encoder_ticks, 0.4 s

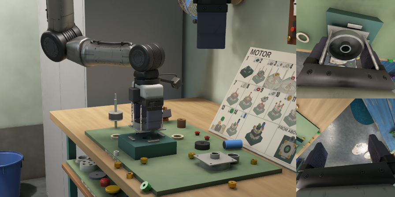R joints 52 61 -60 122 73 -95 55, 420 -300 361, 0 0 -100, 0 -100 0, 94. L joints -13 26 -27 115 16 -91 64, 271 211 93, 0 0 -100, 51 -86 1, 74. Torso joints 590. Base. Camera 400 -1014 418, -10 97 -21, 99 10 0
2636,2746,1362,3436,2875,967,2677,94,1905,2339,1746,3359,2235,1008,2772,74,590,0,0,2048

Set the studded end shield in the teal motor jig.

2636,2745,1363,3436,2875,967,2677,94,1913,2318,1729,3335,2215,1018,2776,66,590,0,0,2048
